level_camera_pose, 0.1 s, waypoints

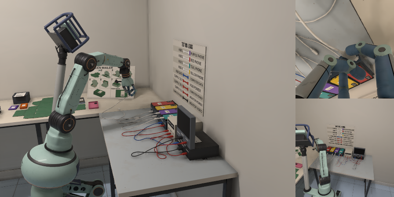R -141 574 1907, 15 98 12, 78 -19 60, 20, tips 0 28 103, 13 3 133, -13 3 134. Base. Camera 710, -1 30 95, 100 2 0
R465644727515598512578481560020t500500500i500500500m500500500 B500500500

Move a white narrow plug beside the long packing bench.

R471657731507600505585491553005i489498493m511499494
